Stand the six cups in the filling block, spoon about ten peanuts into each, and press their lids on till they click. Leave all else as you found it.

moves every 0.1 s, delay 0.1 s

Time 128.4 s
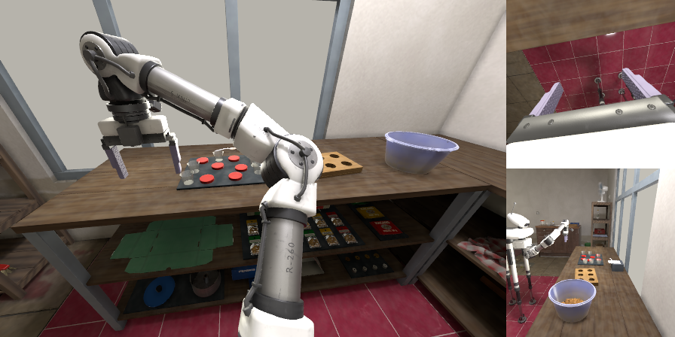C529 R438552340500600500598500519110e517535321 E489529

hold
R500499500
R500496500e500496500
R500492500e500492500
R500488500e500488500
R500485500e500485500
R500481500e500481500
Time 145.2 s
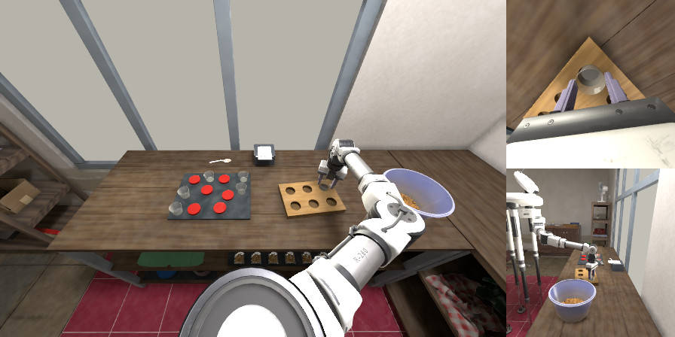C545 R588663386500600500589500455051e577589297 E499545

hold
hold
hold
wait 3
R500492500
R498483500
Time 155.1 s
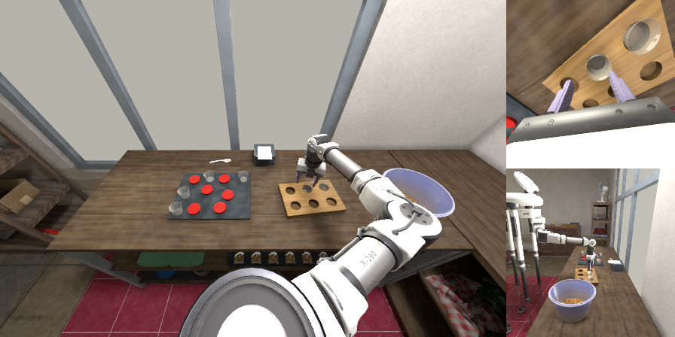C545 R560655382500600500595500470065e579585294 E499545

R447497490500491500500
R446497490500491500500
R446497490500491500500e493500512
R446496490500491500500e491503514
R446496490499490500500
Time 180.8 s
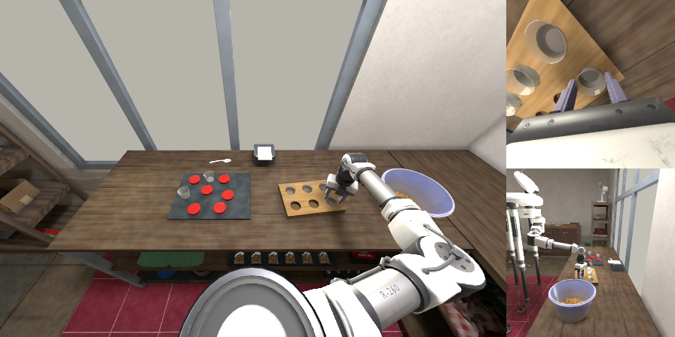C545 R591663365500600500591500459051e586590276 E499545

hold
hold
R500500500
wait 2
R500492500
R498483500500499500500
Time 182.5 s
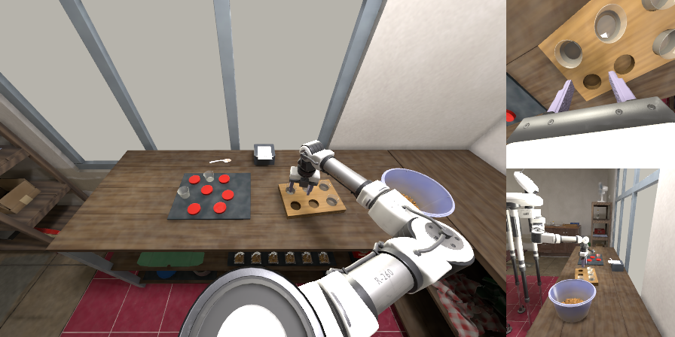C545 R545653368500600500598500482065e583585286 E499545

R443496504500492500500
R444495504500492501500
R444495504500491501500e483502529
R444496504500492500500e480504531
R443497504500492500500
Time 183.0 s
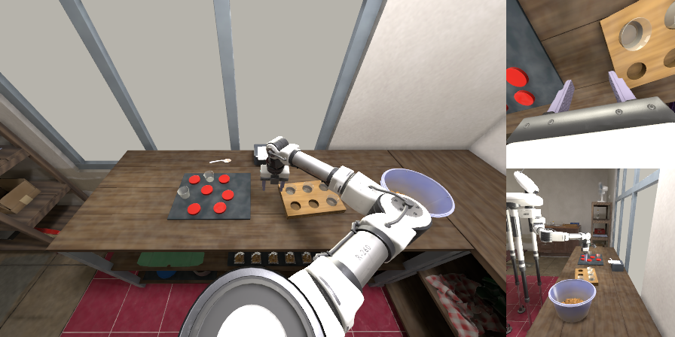C545 R518651370500600500600500495065e576585298 E499545

R443497504500492500500
R443496504500492500500
R443497503500492501500
R443498504500492501500
R443499504500492500500
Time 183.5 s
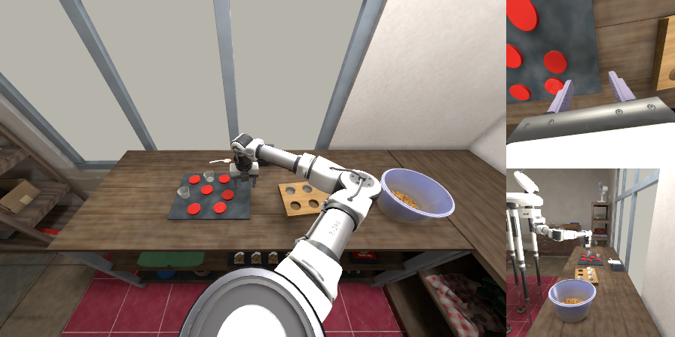C545 R488649371500600500600500510065e562584316 E499545

R443500503500492500500e461503529
R444501503500492501500e458505527
R444503503500491501500e457506524
R443503504500491500500
R443505503500492500500
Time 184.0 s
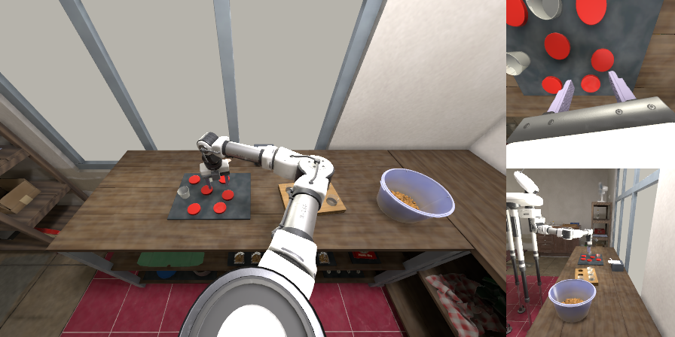C545 R458650373500600499597500525065e541586331 E499545

R444506503501492500500
R444508503501492501500
R445508504500492501500
R449509503500493500500
R455509503500494500500
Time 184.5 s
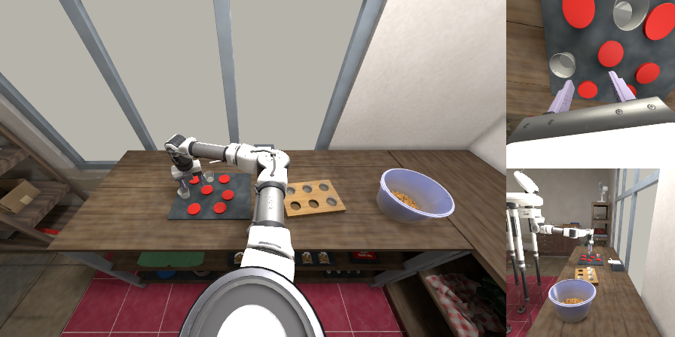C545 R428653375500600499592500539065e514587339 E499545

R468508502501495500500
R480505501501497500500
R490502501
R495501501500499501500
hold
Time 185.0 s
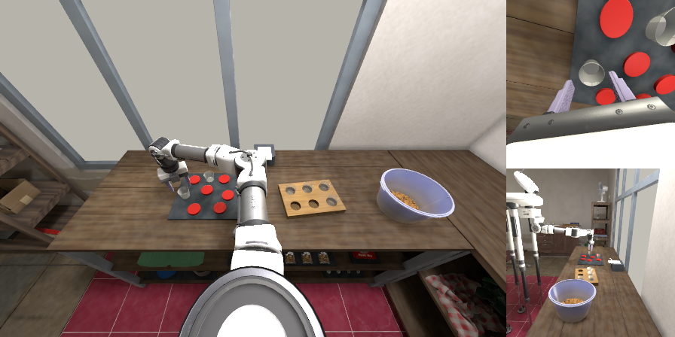C545 R416656376500600500590500544065e499588341 E499545

hold
hold
R501508500
R501515500
R502518500
R501515500500500500495
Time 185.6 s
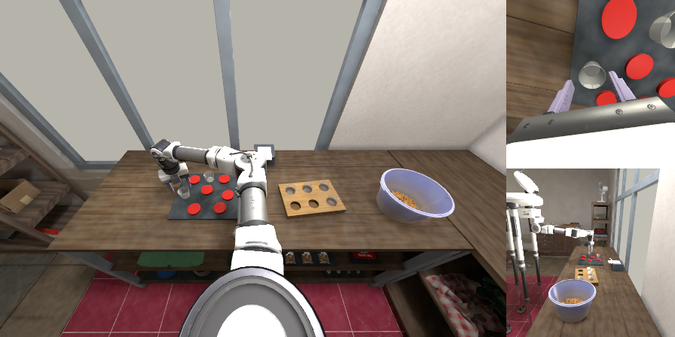C545 R416659376500600500589500545065e498590340 E499545

R501511500
R500505500500500500495
hold
R500500500500500500495
hold
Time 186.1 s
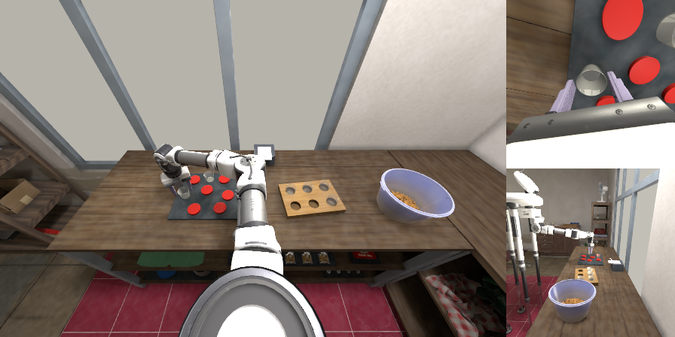C545 R416664376500600500589500545060e498592340 E499545

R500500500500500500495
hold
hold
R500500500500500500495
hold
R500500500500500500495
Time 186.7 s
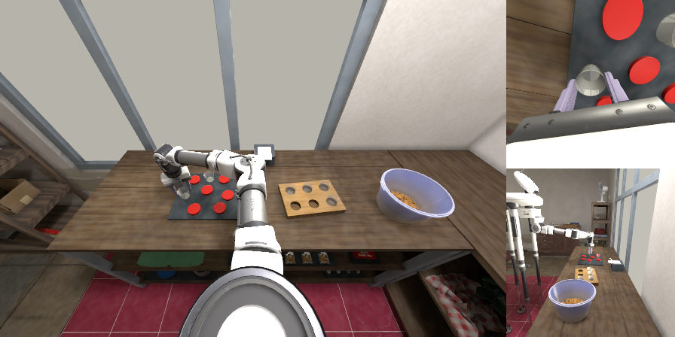C545 R416664376500600500589500545051e498592340 E499545

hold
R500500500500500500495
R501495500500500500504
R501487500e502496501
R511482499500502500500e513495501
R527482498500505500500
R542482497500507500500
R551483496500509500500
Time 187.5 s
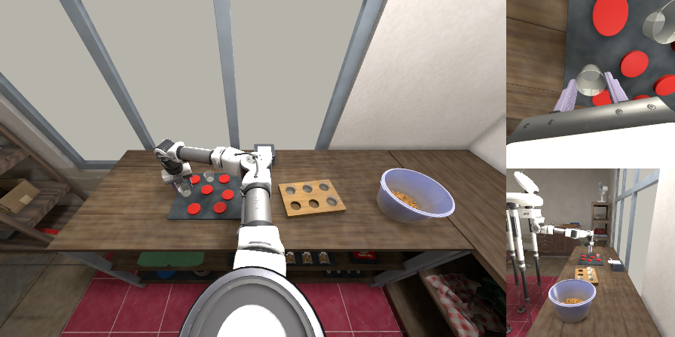C545 R424656375500600500591500541051e510589340 E499545

R554485495500509500500
R556488495499509500504
R556489495499509499500
R556490495499510499500e547497482
R556491495500510500500
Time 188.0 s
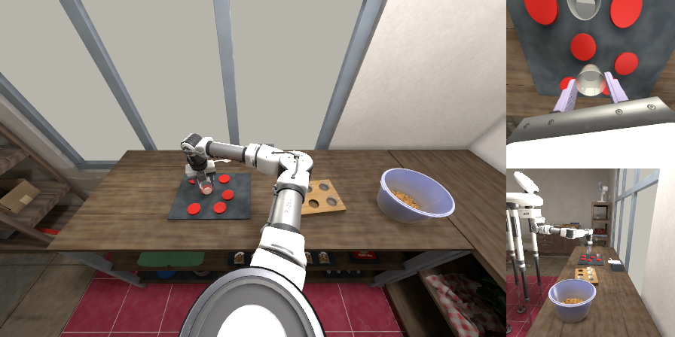C545 R449650373500600500596500527051e532585335 E499545

R557493495500510500500
R557494495500509500500
R557495495499509500500
R557496495499509499500
R557498495500510499500
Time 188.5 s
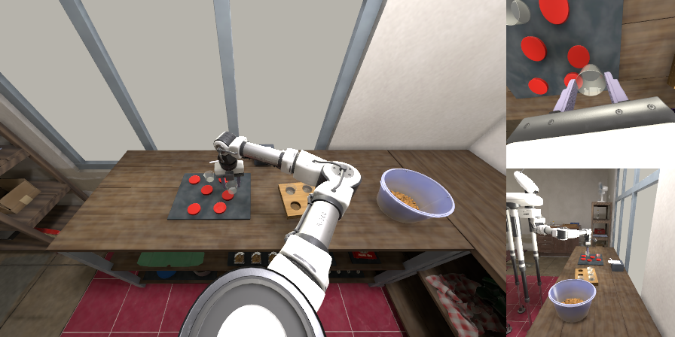C545 R479647370499600500600501510051e556584321 E499545

R556499495500510500500e534500466
R556500495500509500500e531502465
R557500495499509500500e527500466
R557500495500509499500e524499466
R557502494500509499500
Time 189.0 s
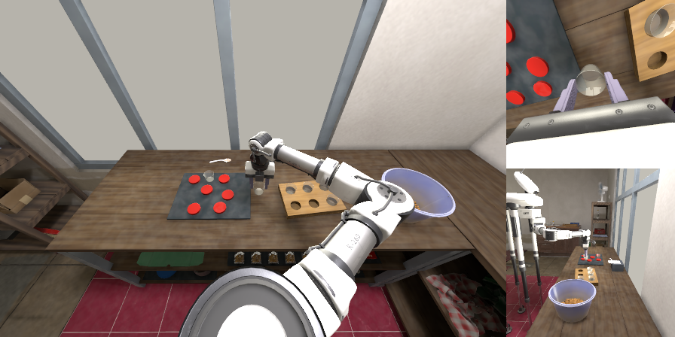C545 R509645368499600500600501492051e573582303 E499545

R557502495500510500500
R557504495500510500500
R557504495500509500500
R556504494500509500500
R556504494500509500500
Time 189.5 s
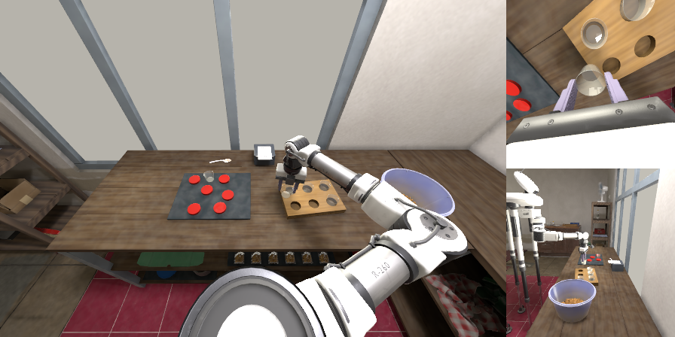C545 R539647365500600500597501475051e583583286 E499545

R554505495500509499500
R550505495499509499500e505505483
R540503496500507499500e504503486
R527502498500504500500e502502492
R516501499500502500500
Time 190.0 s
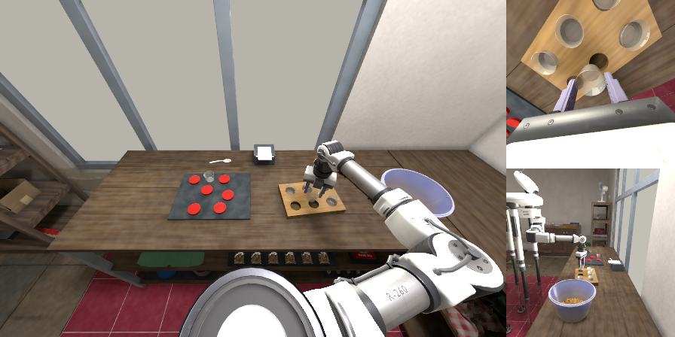C545 R567649362500600500592500460051e587584274 E499545

R507500500
R502501499
hold
R500500500
R500500500500501500500
hold
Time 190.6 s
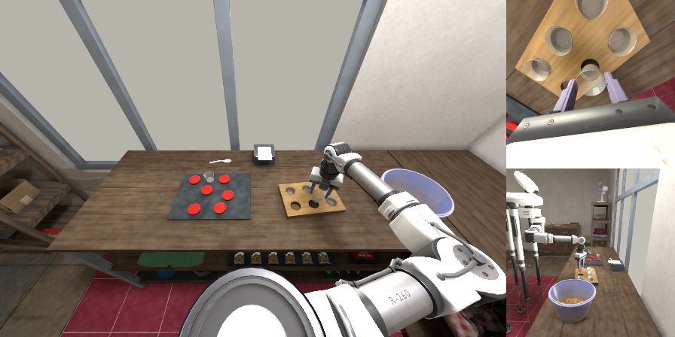C545 R570650362500600500591500459051e587585273 E499545

hold
R499506500
R499513500
R499520500
R499522500
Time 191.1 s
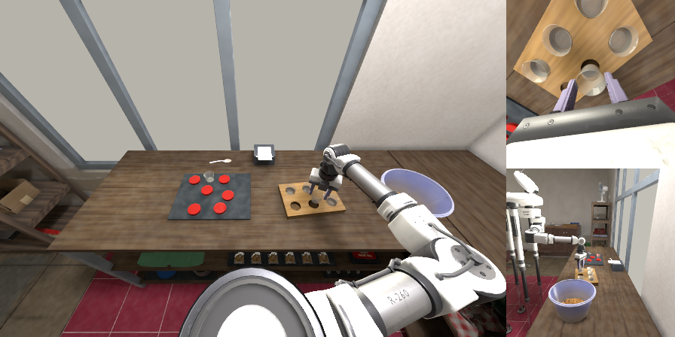C545 R570653362500600500591500458051e587586273 E499545

R499521499
R500517500
R500513500
R500510500
R500506500
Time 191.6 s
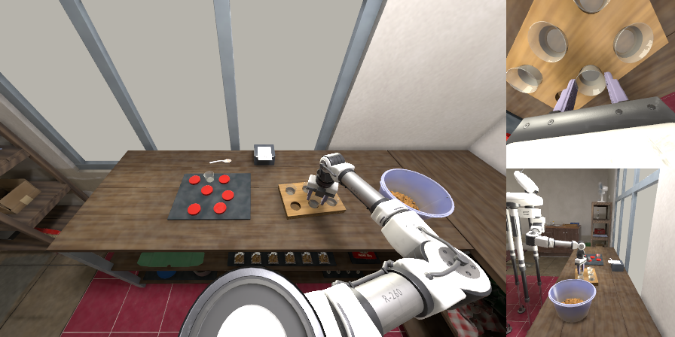C545 R570663362500600500591500458051e586590274 E499545

R500503500500500500514
hold
R500501500
hold
hold
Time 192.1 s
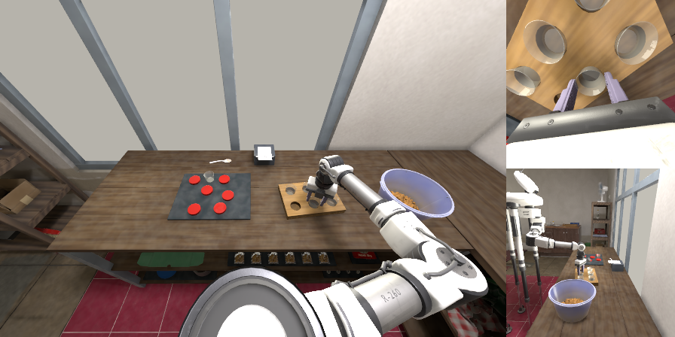C545 R570664362500600500591500458053e586591274 E499545

hold
hold
hold
R500492500
R498484501500499500500
R488479504500498500500
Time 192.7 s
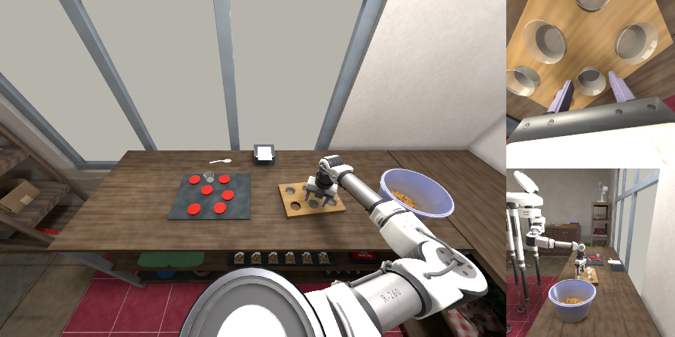C545 R569663362500600500591500458065e586591274 E499545

R476479508500496500500
R462486512500494500500
R453493515500493500500
R448496517500493500500e488502532
R447496517500492500500e486503533
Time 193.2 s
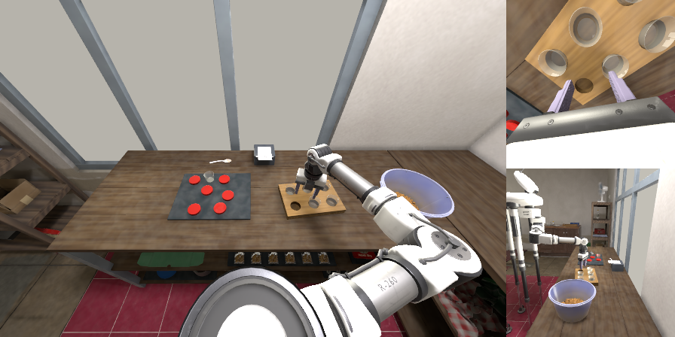C545 R552655368500600500594500467065e583587285 E499545

R447496516500492500500e484500534
R448495516500492500500e482499534
R448495517500492500500
R448495517500492500500
R448494517500493500500
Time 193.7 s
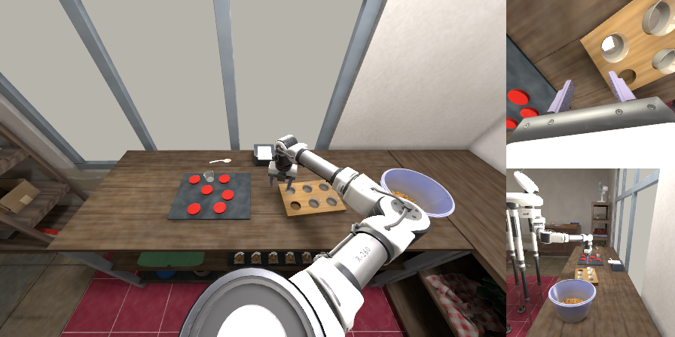C545 R524652376500600500598500481065e573586303 E499545

R448494517500493501500
R448495517500492501500
R448497516500492500500
R447498516501492500500e465502531
R447498516501492500500e463503529
